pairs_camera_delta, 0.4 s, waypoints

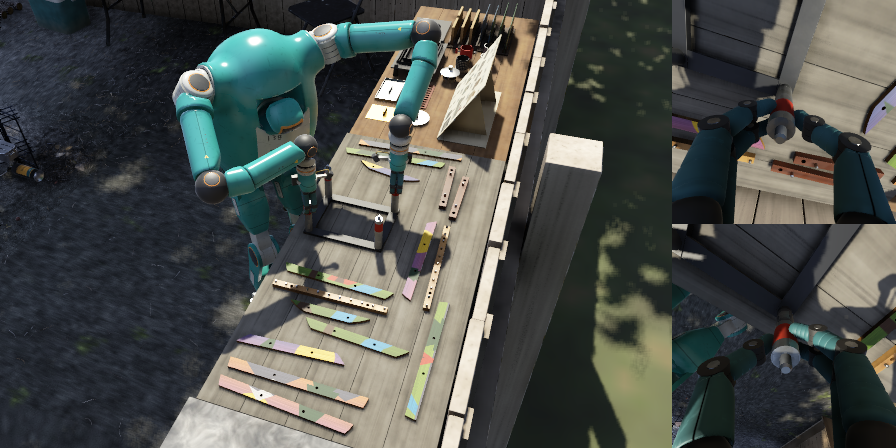R -91 -55 1958, -1 73 68, 28 66 -70, 13, tips 0 -17 145, 12 13 146, -12 15 146. L 196 -120 2013, 0 75 67, 10 -66 74, 14, tips 0 16 144, 12 -16 146, -12 -14 145. Base. Camera 2134, -2 -73 -69

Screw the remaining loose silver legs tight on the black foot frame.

R: position x=+0 y=+0 z=-2 rotation rx=+0.0 ry=+0.2 rz=+0.4 grip=-13 thumb thumb_x=+0 thumb_y=+31 thumb_z=-17 index index_x=+0 index_y=-21 index_z=-10 middle middle_x=+0 middle_y=-24 middle_z=-12 | L: position x=-2 y=+0 z=-2 rotation rx=-0.3 ry=+1.6 rz=+1.7 grip=-14 thumb thumb_x=+0 thumb_y=-22 thumb_z=-11 index index_x=+0 index_y=+18 index_z=-8 middle middle_x=+0 middle_y=+17 middle_z=-7 | base forward=+0 left=+0 turn_left=+0.0
